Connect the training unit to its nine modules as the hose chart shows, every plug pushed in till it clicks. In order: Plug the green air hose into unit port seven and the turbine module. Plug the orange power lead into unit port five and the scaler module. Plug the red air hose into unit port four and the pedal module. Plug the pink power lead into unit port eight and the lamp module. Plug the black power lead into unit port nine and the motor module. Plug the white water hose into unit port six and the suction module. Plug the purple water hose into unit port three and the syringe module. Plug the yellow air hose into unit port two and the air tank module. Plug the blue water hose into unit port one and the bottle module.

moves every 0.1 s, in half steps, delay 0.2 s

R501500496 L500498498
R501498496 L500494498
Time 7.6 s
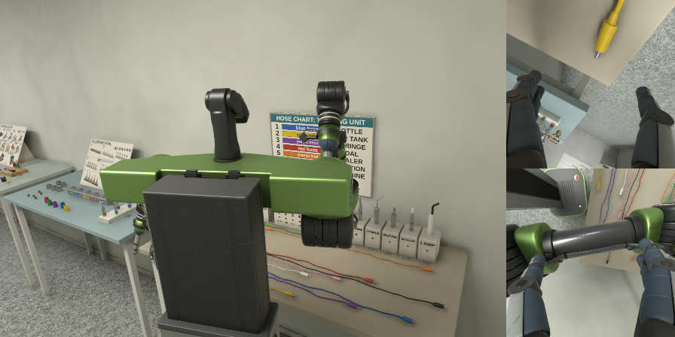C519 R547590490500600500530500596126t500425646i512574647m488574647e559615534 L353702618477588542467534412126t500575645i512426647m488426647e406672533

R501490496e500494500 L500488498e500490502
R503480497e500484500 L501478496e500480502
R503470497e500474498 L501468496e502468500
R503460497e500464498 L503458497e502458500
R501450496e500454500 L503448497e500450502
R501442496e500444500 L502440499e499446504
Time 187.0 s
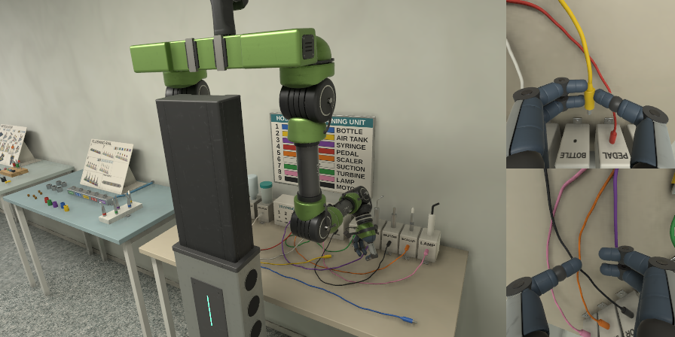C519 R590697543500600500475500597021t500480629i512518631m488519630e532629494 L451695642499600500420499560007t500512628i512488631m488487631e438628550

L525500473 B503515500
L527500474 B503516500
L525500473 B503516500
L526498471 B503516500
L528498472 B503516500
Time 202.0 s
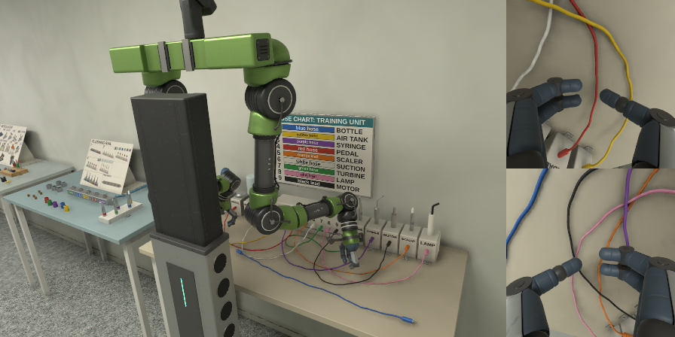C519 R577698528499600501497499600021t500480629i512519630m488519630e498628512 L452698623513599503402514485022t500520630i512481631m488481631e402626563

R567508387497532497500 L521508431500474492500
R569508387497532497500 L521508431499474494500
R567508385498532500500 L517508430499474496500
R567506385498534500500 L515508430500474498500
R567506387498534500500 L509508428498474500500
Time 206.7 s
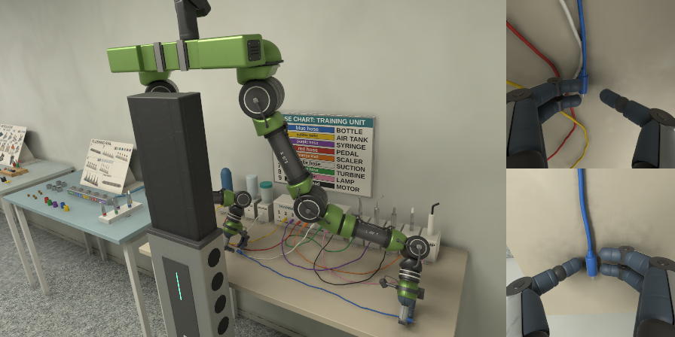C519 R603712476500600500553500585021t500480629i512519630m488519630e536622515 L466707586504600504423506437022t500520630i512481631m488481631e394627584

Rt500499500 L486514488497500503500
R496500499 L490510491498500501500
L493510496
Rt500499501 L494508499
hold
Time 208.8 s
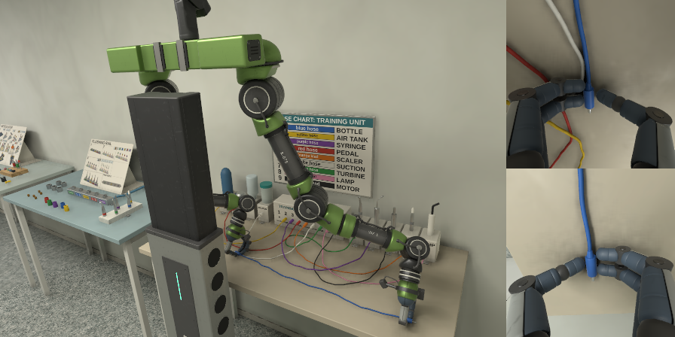C519 R603712476500600500553500585013t500485629i512515630m488515630e537622514 L466711584501600500423501436013t500515630i512485630m488485631e398628584

Rt500502499i500499499m500499499 Lt500498498i500502500m500502499
Rt500505497i500498498m500497498 Lt500495496i500504499m500504497
Rt500507496i500496497m500494497 Lt500493495i500506498m500507496
hold
Rt500504498i500497498m500496498 Li500505499
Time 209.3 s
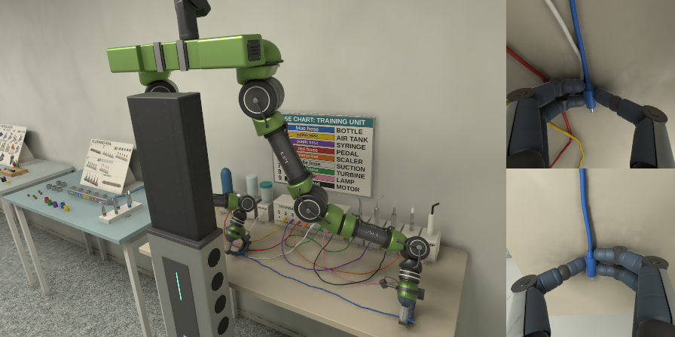C519 R603712476500600500553500585009t500487629i512512631m488513630e537622514 L466711584501600500423501436008t500512629i512485630m488487631e398628584

R496494501 L496498499
R496490501 L499492498
R496486501 L499488498
R493482502 L501484496503500497500
R487476509 L508478492506500493500
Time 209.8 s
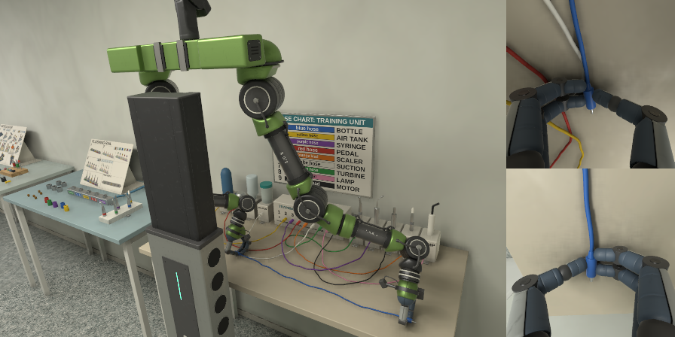C519 R603711476500600500553500585008t500488628i512512630m488513630e536622515 L466711584501600500423500436007t500511628i512486630m488488631e398628584

R479468518 L515472489506500491500
R469462534500496500500 L518466494507504489500
R461460550500492500500 L516464504509508490500
R458468572500484500500 L504470528512514486500
R455478590500478500500i500496498m500495498 L494478550512518484500
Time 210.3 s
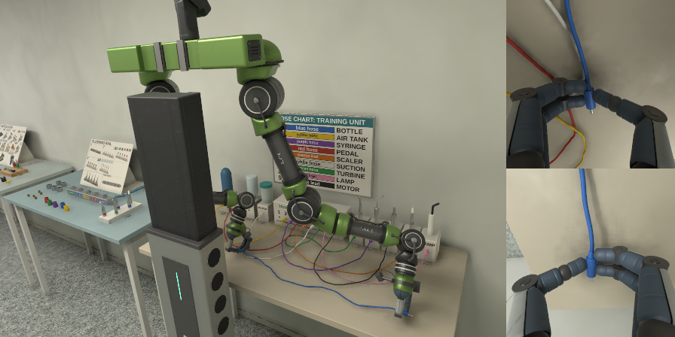C519 R600706479500600500552500585008t500488628i512512630m488513630e530624517 L469706583505600503423506437006t500511628i512487630m488488631e396627585

R455486600500474500500t500505498i500495498 L484484566510522486500
R454488604502472500500 L483486570509522488500
R456488604502472500500t500506497 L480488571506524491500
R456488604502472500500 L480490571506524493500
R454490602500472500500 L480490571506524493500
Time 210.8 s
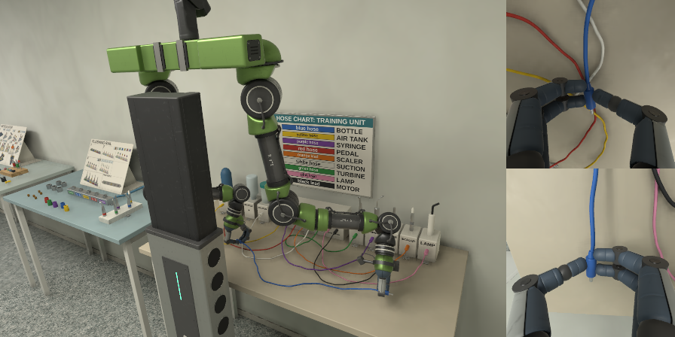C519 R591701498500600499538501593007t500488629i512512630m488512630e513628524 L468701593517598509416519449006t500511628i512487630m488488631e390626583

R456490603502470500500 L480490571505524495500
R454488604502470500500 L480488571505524497500
R456488604502472500500 L482488574505524497500
R456488604502472500500 L482488574502524499500
R456490604502472500500 L482490572501522502500
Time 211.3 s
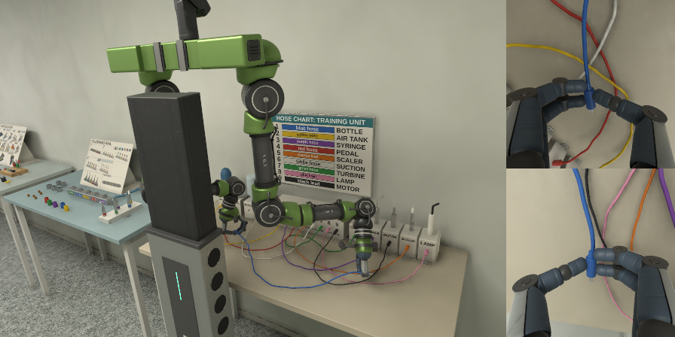C519 R581698522500600499516501599007t500488629i512512630m488513630e500629525 L465699609523597508409525466006t500511628i512487630m488488631e390626577

R452490604502470500500 L483490568501522504500
R452492602502470500500 L486490565503524505500
R449492601502470500500 L487490561502524507500
R445494600502470500500 L490492557502524509500
R441494597502470500500 L493494552501524506500
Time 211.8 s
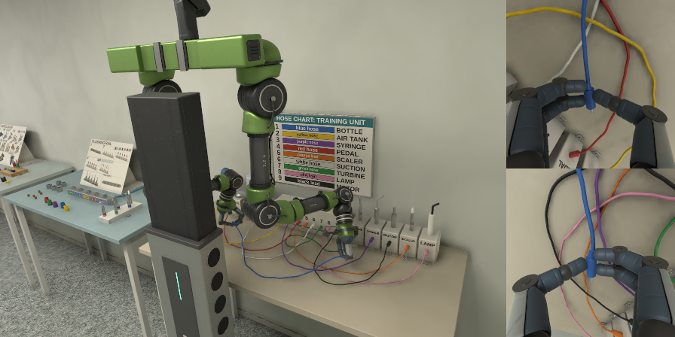C519 R570696547501600499491501600007t500488629i512512630m488513630e496628520 L461696627524597504404524485006t500511628i512487630m488488631e397627575

R439494596504470501500 L494496548502526500500
R437496596503470503500 L495496544501526496500
R434496593501470502500 L497496538501526494500
R431498590503470503500 L500496535501526494500
R429498590503470503500 L503498530502526492500
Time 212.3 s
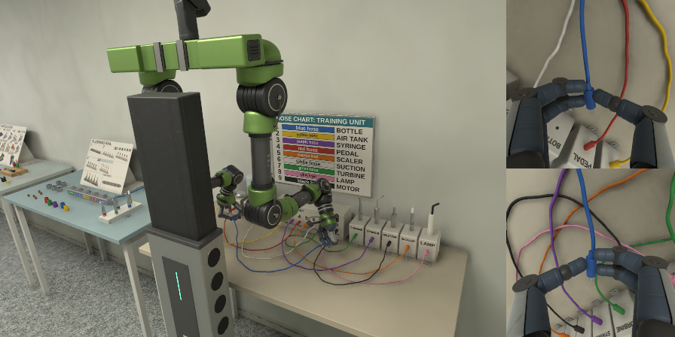C519 R557695569501600499469501595007t500488629i512512630m488513630e499628519 L460695638523597500403523504006t500511628i512487630m488488631e403628578

R427500587505468503500 L504500526502526492500
R424500584505468503500 L507500520500526492500
R422502584505468503500 L508500518499526494500
R420502583505468503500 L511500515499526494500
R420504581503468503500 L511502515499526494500
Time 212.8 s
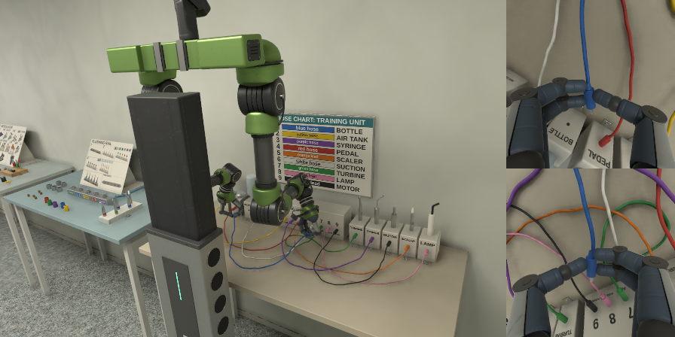C519 R541695589500600501447499585007t500488629i512512630m488513630e502629523 L461695644528596495407528524006t500511628i512487630m488488631e405628579

R420502581501470502500 L511502513500526492500
R420502581500470500500 L511502513500526492500
R418502581499468498500 L511502513498526493500
R418502581497468497500 L511502515498526493500
R421502579499468498500 L511502515498526493500
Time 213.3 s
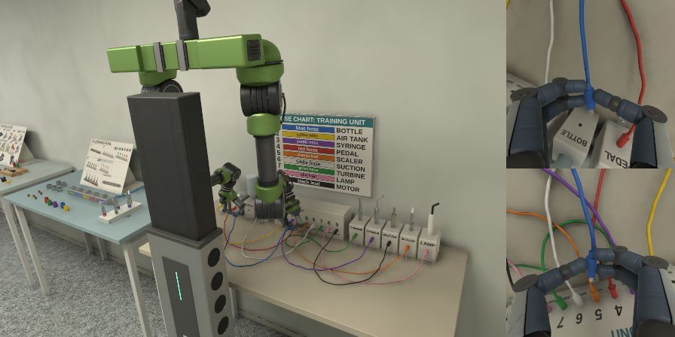C519 R524696607499600501428498570007t500488629i512512630m488513630e504628535 L464696648531594488415533542006t500511628i512487630m488488631e407628581

R429504579498472500500 L514506520498524493500
R444510577500474500500 L517510523497520495500
R468516570500482502500 L523516532499514496500
R491522562501488502500 L526522535500510498500
R507520545 L525520533502506500500
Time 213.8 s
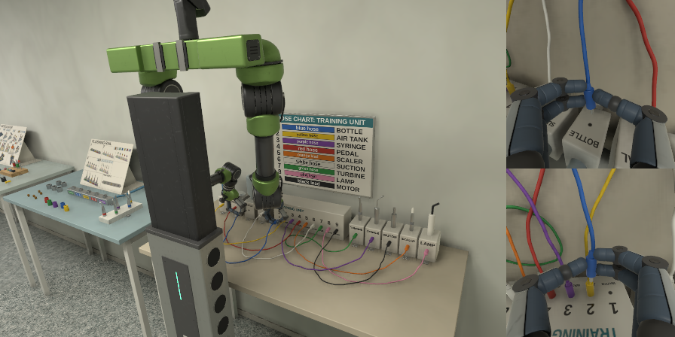C519 R509697623501600499415501553007t500488629i512512630m488513630e501626548 L467697651533592480425538554006t500511628i512487630m488488631e410629585

R513516530 L520516526
R511508515 L511508513
Rt500504498i500497499m500496499
L500500498
Rm500496498
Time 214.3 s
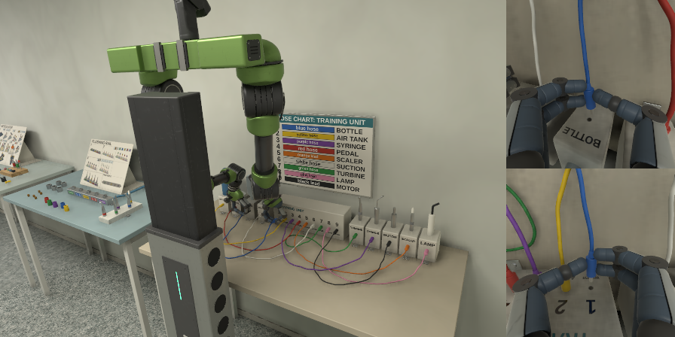C519 R509701634500600499413500549007t500488629i512512630m488513630e500622559 L472701658532592479428538558006t500511628i512487630m488488631e415628592

hold
R500500500t500505498i500496498m500495498 L500498500502502500500t500493496i500505498
R505498505500498498500t500507496i500494497m500494497 L504498507504512499500t500491495i500506497m500509496
R510496511500496498500 L509498513509522498500t500490494i500507497m500509495
R513496514 L510498517507520498500
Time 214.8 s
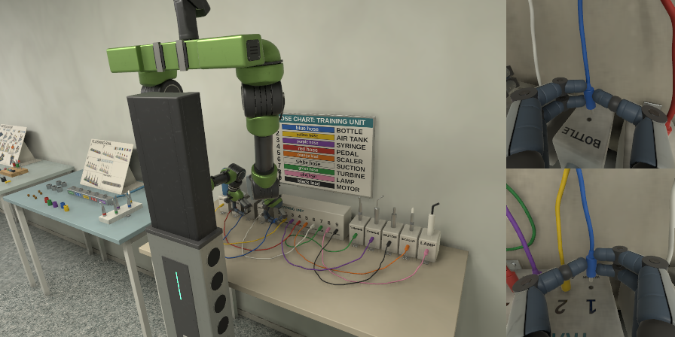C519 R509701634500600500413500549007t500488629i512512631m488513631e500622559 L472701658532593479428538558006t500511628i512487630m488488631e415628592

R513498514 L511498515505512497500m500510495
R511498515 L511496515
R511496515 L511494515
R512494517t500507496i500494497m500493497 L512494517
R516494520t500508495i500493496m500493496 L516494520
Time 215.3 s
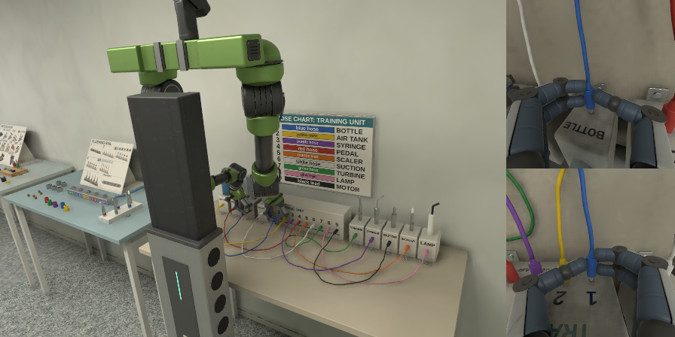C519 R512701637501600500412501547007t500488629i512512631m488513631e501621562 L474701662531593479436537567005t500510628i512487630m488488631e416628593

R518496527t500509495i500492496m500492496 L519496525
R521496532t500510494m500491495 L521494530
R520496530 L521494530
Ri500491495 L515496522t500493496m500509495
R507498512 L511498513t500496498i500505498m500507496
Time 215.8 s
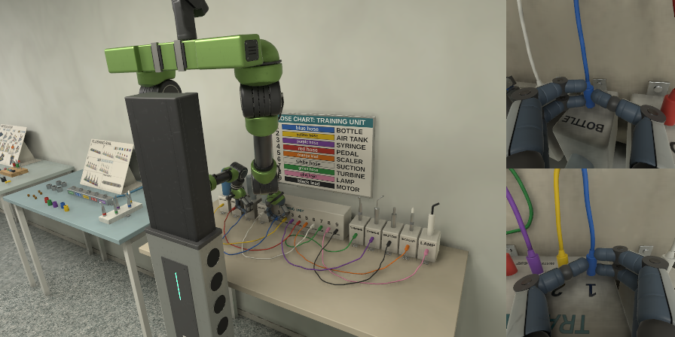C519 R513701639501600499412501547006t500489628i512513631m488512631e501619567 L475701664531593479436537567004t500509627i512487630m488488631e419628597

R501498504 L505498503t500498500i500503499m500505498
R499500498 L501498496
R496500493 L498500491
R496498493 L498500491
hold
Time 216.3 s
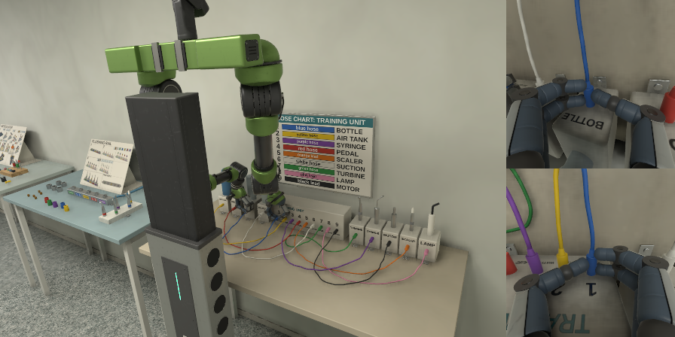C519 R513701639501600500412501547006t500490628i512513631m488512631e501619565 L475701664532593480435537567005t500509628i512487631m488487632e418628596

hold
Lt500498499i500502499
hold
Rm500492496 Lt500498499m500504498
R499500496t500504497i500494496m500495497 L499500496t500499500i500501500m500501500
R497498497t500497500i500501498m500502499 L499498498500500500500t500501500i500499500m500499500
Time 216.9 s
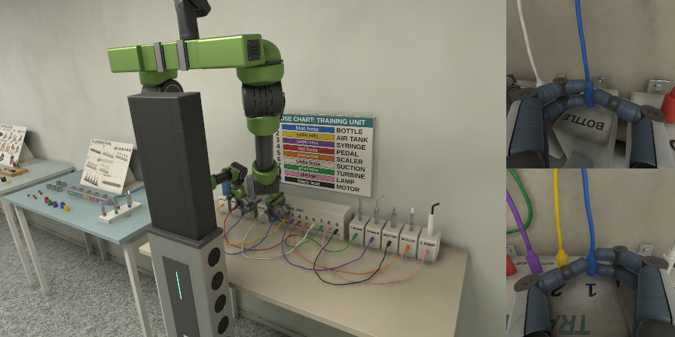C519 R513701639501600500412501547006t500490628i512513631m488512630e501620564 L475701664531593480436537567005t500510629i512487631m488488632e417628595

R492490490t500491502i500506500m500506500 L496490491t500502500i500497500m500497500
R488478481t500491502i500507500m500507500 L493478480t500503500i500496500m500496500
R483466469501500502500i500505501 L485464470t500504500i500495500m500495500
R479456458502500507500m500502500 L474456463t500507500i500496500m500495499
R479452443507500512500t500499500 L461452457t500507500i500498500m500497499
R478452431508500516500 L450452453
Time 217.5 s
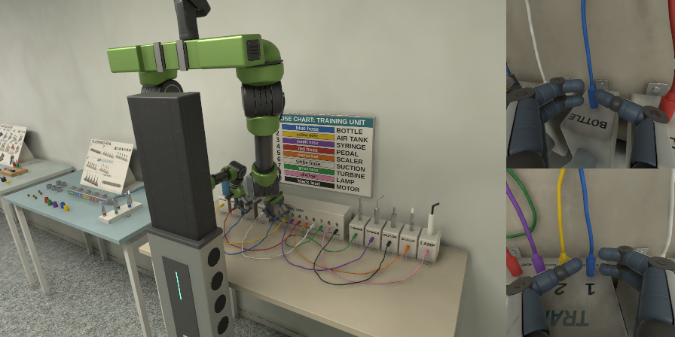C519 R511698637500600500412500547021t500480630i512518631m488518630e501622561 L473698661531593480436537567012t500513629i512483631m488484632e415628592

R479454425510500519500t500501500 L444454449
R480456429510500519500 L446456452
R484464440508500516500 L454464460
R488474458505500512500 L468474472
R494486476 L481486483
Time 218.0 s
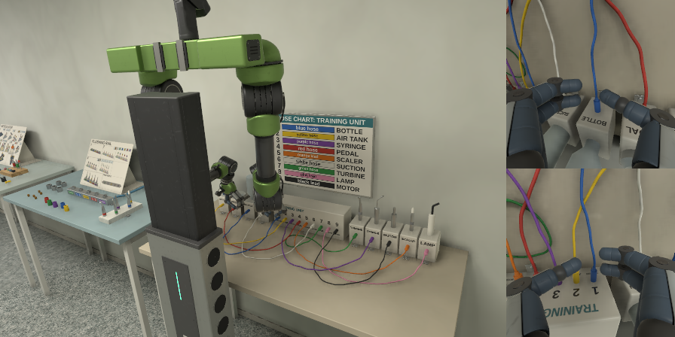C519 R506686622488599508413486547021t500480630i512519631m488519630e502628538 L462686651532593480436537567022t500520629i512481631m488481631e405628578

hold
hold
hold
hold
hold
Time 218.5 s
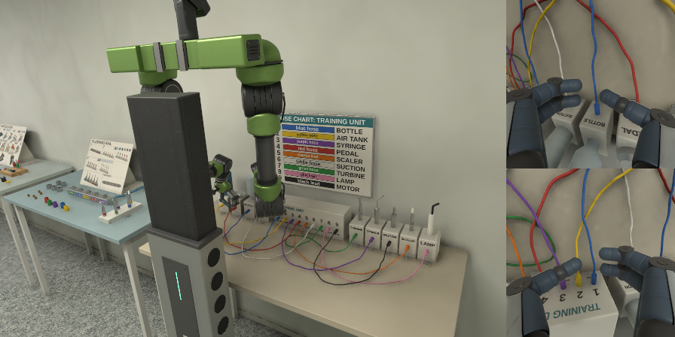C519 R504684618484598509413481546021t500480630i512519631m488519630e502628534 L459684648531593479436537567022t500520629i512481631m488481631e404628576

hold
hold
R499500496
hold
hold
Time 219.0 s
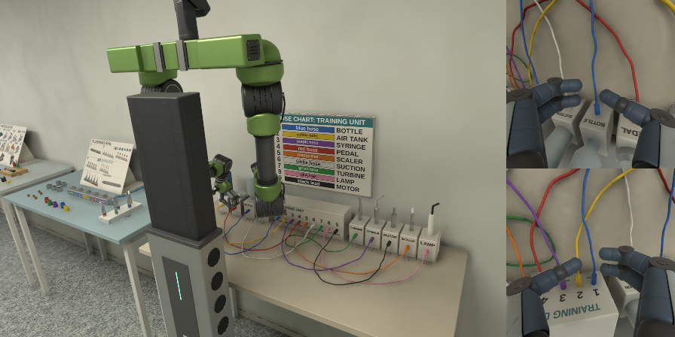C519 R504684617484598509413481546021t500480630i512519631m488519630e502628534 L459684648531593479436537567022t500520629i512481631m488481631e404628576

hold
hold
hold
hold
hold
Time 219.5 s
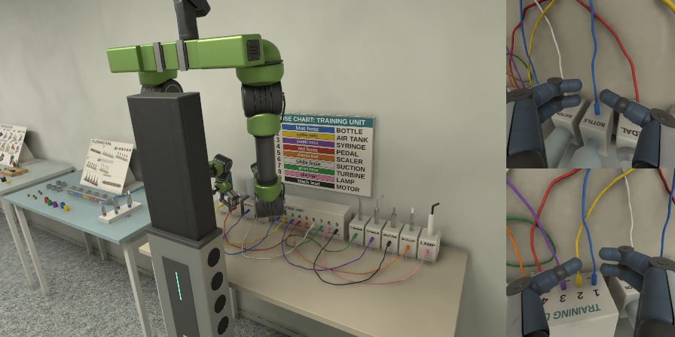C519 R504684617484598509413481546021t500480630i512519631m488519630e502628534 L459684648531593479436537567022t500520629i512481631m488481631e404628576

hold
hold
hold
hold
hold
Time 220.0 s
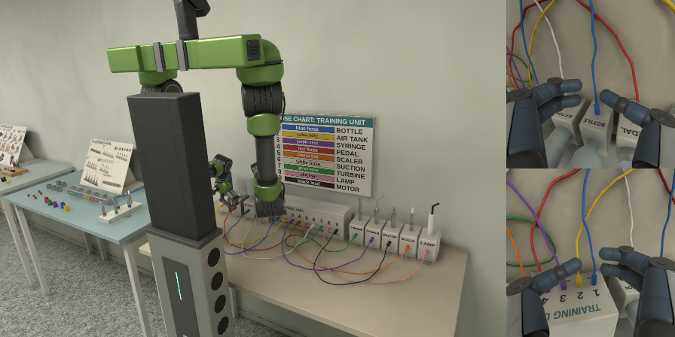C519 R504684617484598509413481546021t500480630i512519631m488519630e502628534 L459684648531593479436537567022t500520629i512481631m488481631e404628576

done
